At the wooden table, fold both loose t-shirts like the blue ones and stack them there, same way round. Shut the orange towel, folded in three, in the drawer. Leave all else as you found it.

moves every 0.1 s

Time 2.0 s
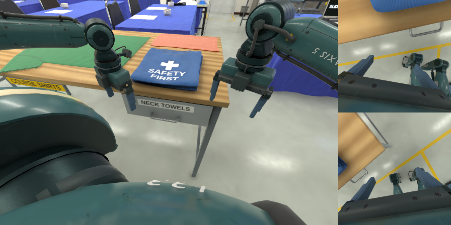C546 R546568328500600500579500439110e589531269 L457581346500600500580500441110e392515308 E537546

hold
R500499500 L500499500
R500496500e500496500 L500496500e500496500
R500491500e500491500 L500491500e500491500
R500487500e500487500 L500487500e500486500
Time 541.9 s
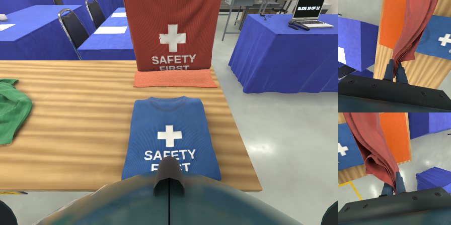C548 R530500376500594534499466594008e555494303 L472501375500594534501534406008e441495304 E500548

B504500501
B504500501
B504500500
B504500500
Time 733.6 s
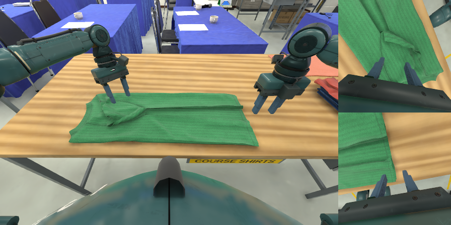C548 R577582330500600496600500500041e625535276 L452593354517595472432491427057e402537305 E500548

R513496487504500500500 L505524498499512489500
R512496487503500500500 L504525497499511490500
R507498492 L502515498499507494500
L501505499
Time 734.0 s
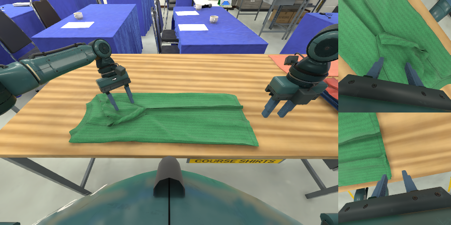C548 R581581326500600500600500500041e629535268 L454601353524592468422499437058e403544305 E500548

R500500500500500500500
hold
L500500499
L503500496e497497498
L506500492e496497498
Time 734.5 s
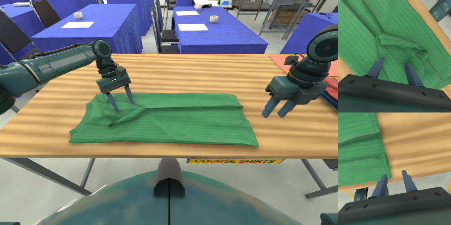C548 R581581326500600500600500500041e629535268 L454601352524592468422498437058e402544305 E500548

L508500490e496498498
L508500490
L507500490501499500500
L507500489
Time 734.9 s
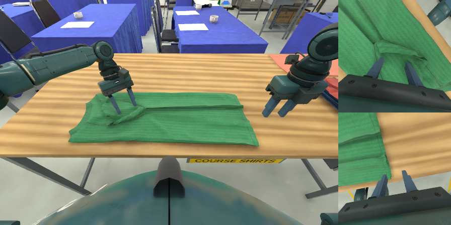C548 R581580326500600500600500500041e629535268 L457601347524592469423499437058e400543303 E500548

L508500489
L508500490
L507501490
L507501490
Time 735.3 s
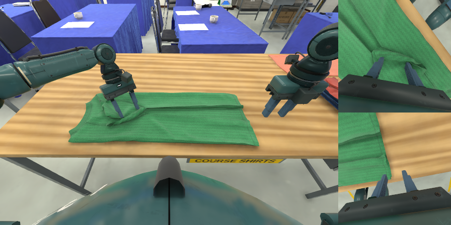C548 R581580326500600500600500500041e629535268 L460601343524592469423499436058e399543302 E500548

L508500490
L508500489
L508501489
L508501488
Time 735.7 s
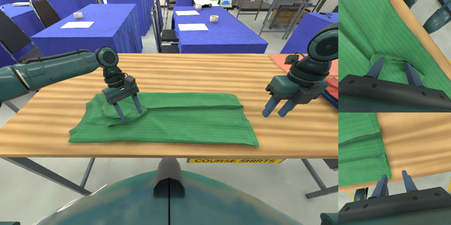C548 R581580326500600500600500500041e629535268 L464601338525592469423499436058e398543302 E500548

L509501488
L509500489
L508500490
L506500491500500501497
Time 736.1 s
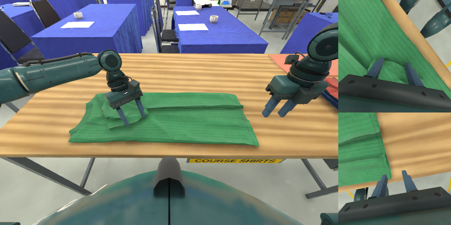C548 R581580326500600500600500500041e629535268 L468601333525592469423499436058e397544301 E500548

L504500493501502501500
L503498496503503501500
L502495497504503502500
L502493497505504502500e500489501
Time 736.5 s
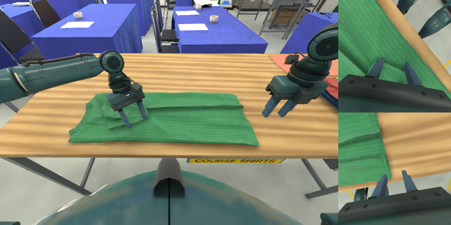C548 R581580326500600500600500500041e629535268 L470600331522594472421500439055e397543302 E500548

L502490497505504502500e499489500
L502488497505504502497
L501486498505504502500
L501484498504504502500
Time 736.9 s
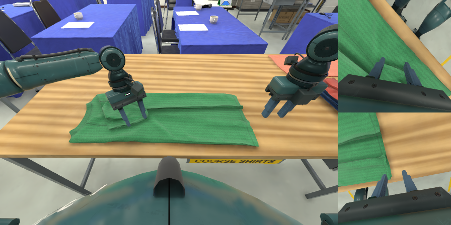C548 R581581326500600500600500500041e629535268 L471597330518596478417502444052e397539302 E500548

L501483499504504502500
L501484499504503502500
L500490499503502501500
L500496500501501500497
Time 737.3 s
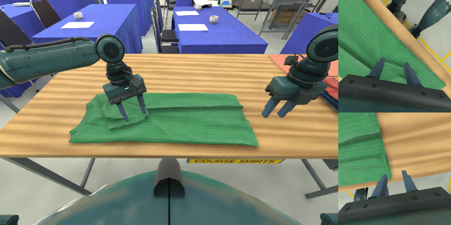C548 R581581326500600500600500500041e629535268 L471590329514598483415503448052e397536302 E500548

hold
hold
hold
hold
L498494513503504501500
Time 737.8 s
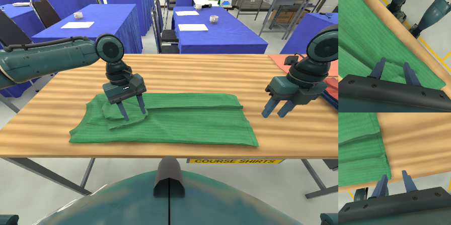C548 R581581326500600500600500500041e629535268 L471589330514598483414503449049e397536302 E500548

L496488526507508501497
L496485530508509501500
L496485530508509501500e509489505
L496485531508509501500e508488504
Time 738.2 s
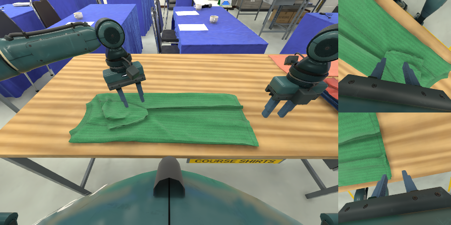C548 R581580326500600500600500500041e629535268 L469583342511599492408507460046e401532304 E500548

L496485531508509500496
L496485530508509500500
L496486530508509501500
L496485531508509501500
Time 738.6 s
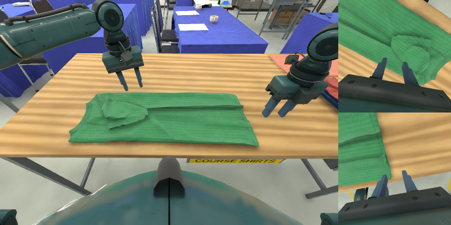C548 R581580326500600500600500500041e629535268 L467576355509600502404509475042e404529306 E500548

L496486529508508501500
L498492517505505501500
L499498505502502500497
L500500500
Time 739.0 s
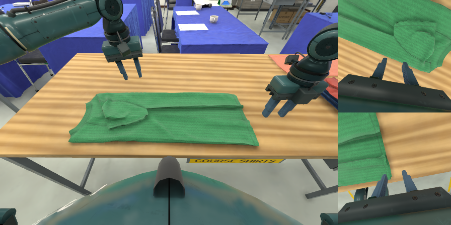C548 R581580326500600500600500500041e629535268 L466573363509599508402510483039e407527307 E500548

L500500500
hold
hold
B500499500
B501496500
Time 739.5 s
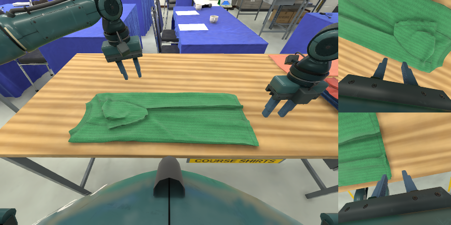C548 R581580326500600500600500500041e629535268 L466573363509599509402510483039e407527307 E500548

B503491500
B504486500
B504481500
B505478500
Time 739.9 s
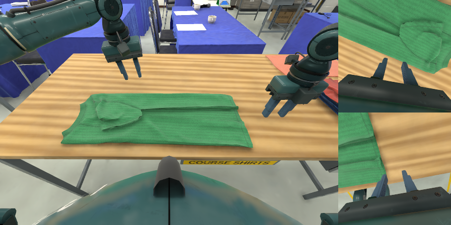C548 R581580326500600500600500500041e628535268 L466573363509599509402510483039e406527307 E500548

B507474500
B508471499
B508468499
B508466500
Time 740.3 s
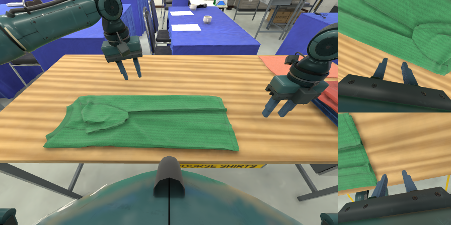C548 R581580326500600500600500500041e627535267 L466573363509599509402510483039e405527307 E500548

B508465500
B509464500
B509463500
B509463500
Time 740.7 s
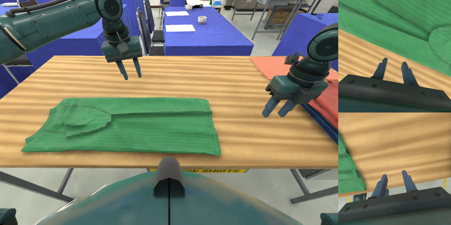C548 R581580326500600500600500500041e629535268 L466573363509599509402510483039e407527307 E500548

B509464499
B509466499
B508468500
B507471500
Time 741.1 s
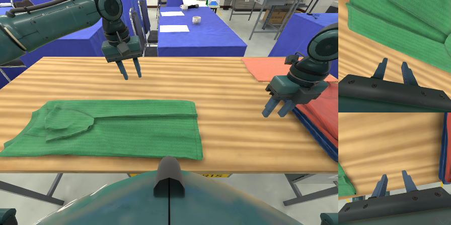C548 R581580326500600500600500500041e627535267 L466573363509599509402510483039e405527307 E500548

B507474500
B506477500
B505481500
B503486500
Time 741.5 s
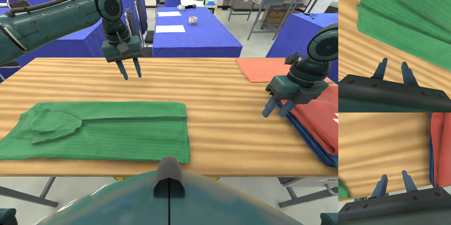C548 R581580326500600500600500500041e629535268 L466573363509599509402510483039e407527307 E500548

B502490500
hold
hold
hold
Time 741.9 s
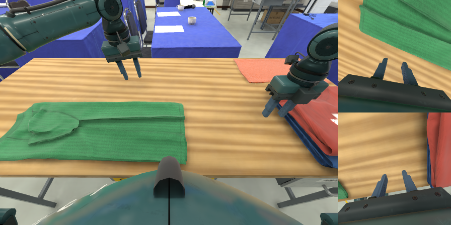C548 R581580326500600500600500500041e629535268 L466573363509599509402510483039e407527307 E500548

hold
hold
R486500498 L507501498500501501500
R472500495 L514502496499502502500
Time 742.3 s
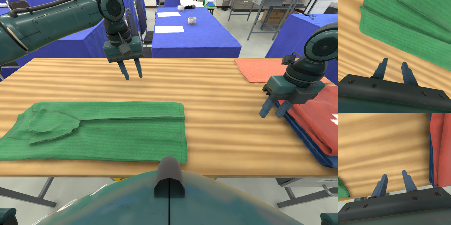C548 R577580325500600500600500500041e628535269 L468573363508599508402509485039e408527307 E500548

R468500494500500501500 L517503496499502502500
R469500494 L517503496499501502500
R468500494 L517504496499501502500
R468500493 L518505496499502502503
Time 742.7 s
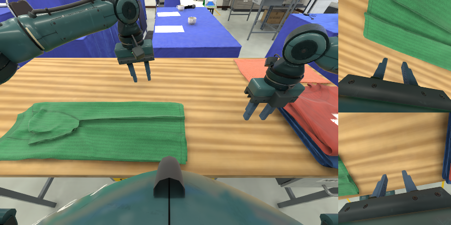C548 R563580322499600500600501500041e624535277 L476574361505600506401506487039e413527310 E500548

R469500493500499501500 L517505496499502502500
R470500493 L517505496499502501500
R470500493501500501500e487496518 L518506496499502501500
R470500492e488495517 L518507496499502502500
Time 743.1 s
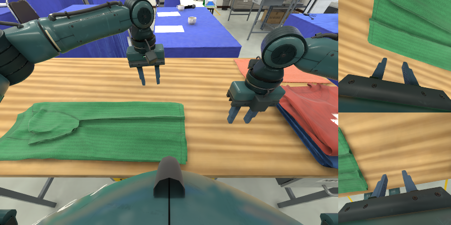C548 R549580319498600500600502500041e619534285 L484577359503600505401503490042e420528312 E500548

R471500492500500501500 L517507496499502502500
R471500492 L517507496499502502500
R471500492500500501500 L518508496499502502500
R472501492 L518508496499502502500
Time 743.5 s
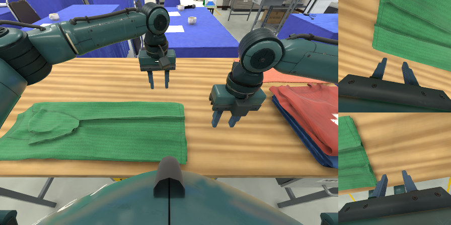C548 R536580315497600500600503500041e612533294 L492580357500600503400500493042e427529314 E500548

R472504492500500502500 L518509497499502502500e517498502
R472506491 L518510497499502502500e518499502
R472509490 L518510496499502502500e518503502
R472512490501500501500 L518512496499502502500e519505502
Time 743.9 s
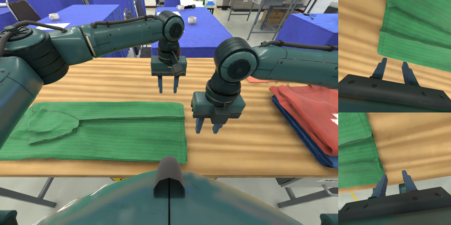C548 R524583311495600500600505500041e603534301 L499584356496600501400497496042e436529316 E500548

R473515489501500502500 L518514497499502502500e521506502
R474515489500500502500 L519514497499502502500e521508501
R474516488500499502500 L519515496500502502500
R475516489 L517514496500502502500
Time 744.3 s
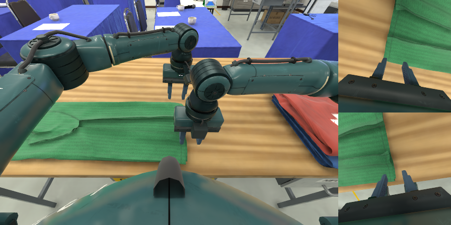C548 R514590306493600500600507501041e593538307 L507590354494600500400494499042e445533316 E500548

R485510493500500501500 L510509498
hold
L501500500500500500500
hold
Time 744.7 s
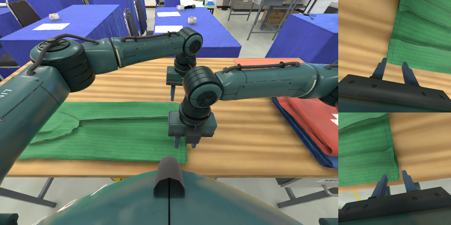C548 R510592304492600500600508501041e589539309 L509593354492600500400492500042e448534316 E500548

hold
R499506499 L500507501
R498512498 L502513502
R497514498 L503516502
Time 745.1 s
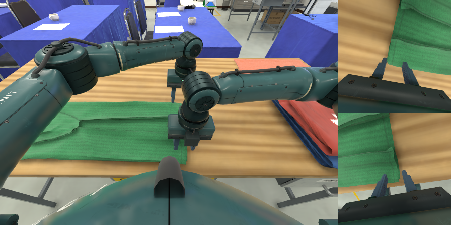C548 R509595304492600500600508501041e589541309 L510596354492600500400492500042e449536316 E500548

R497514498 L502516502
R497514498e498505501 L502516501500499500500
R498513498e498503501 L503514502
R499508498 L502509501
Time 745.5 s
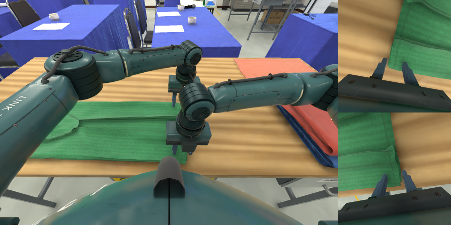C548 R508600303492600500600508501041e588543310 L511602355492600500400492499042e451539316 E500548

hold
hold
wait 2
L500501500
L499503500
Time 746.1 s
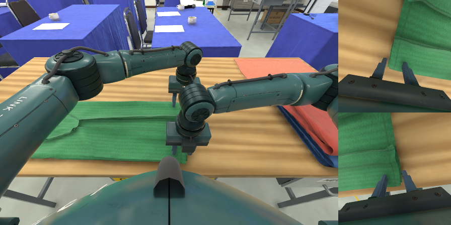C548 R508601303492600500600508501041e588543310 L511602355492600500400492499042e451540316 E500548

L499504500
L500503500
L500503500
L500503500500500500494
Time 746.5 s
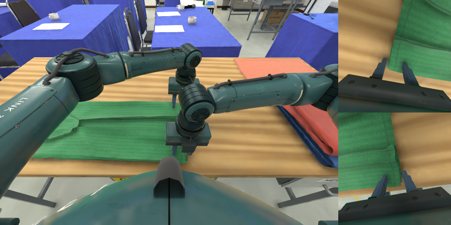C548 R508601303492600500600508501041e588543310 L511604355492600500400492499042e451540316 E500548

L499502500
L498501500500500500491
L497501500
L497502500499500500494
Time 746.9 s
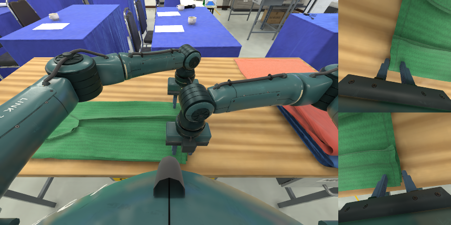C548 R508601303492600500600508501041e588543310 L510605355492600500400492499030e450541316 E500548

L498503500
L498503500500500500494
L497503500
L497503500500500500493
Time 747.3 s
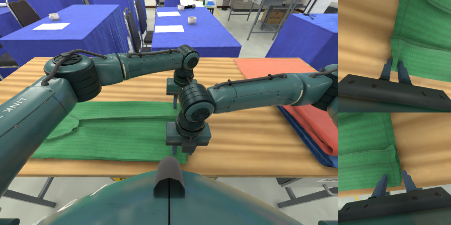C548 R508601303492600500600508501041e588543310 L509605355492600500400492499018e449541316 E500548

L497503500
L498504500500500500496
L497503500
L497503500
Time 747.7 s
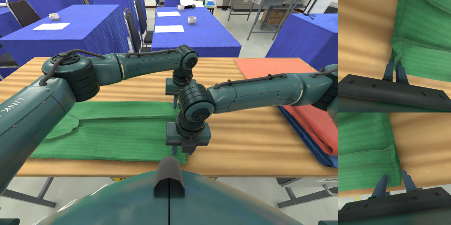C548 R508601303492600500600508501041e588543310 L508605355492600500400492499009e448541316 E500548

L497504500
L497503500
L497503500
hold
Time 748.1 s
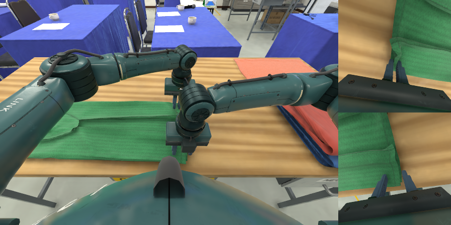C548 R508601303492600500600508501041e588543310 L507605355492600500400492499009e447541316 E500548

hold
L499504500
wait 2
R500501501
R500502501
R500503500
R500503500
